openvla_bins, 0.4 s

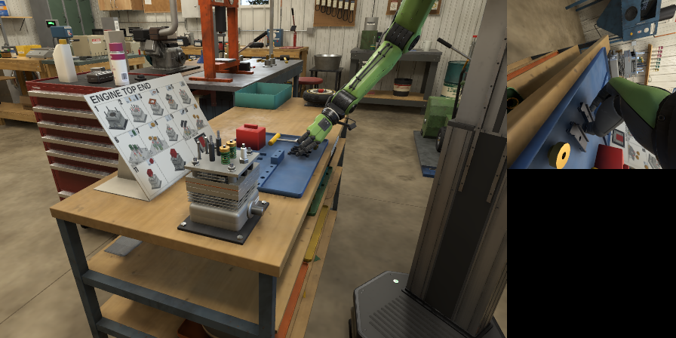R 162 -62 1093, -63 58 52, -34 39 -86, 14, tips 15 26 125, 16 68 125, 7 43 74, -10 40 66. Base. Camera 1240, -1 -91 -42

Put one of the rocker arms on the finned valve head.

128 128 128 129 128 128 15 128 134 128 128 125 128 128 128 128 128 128 128 128 128 128
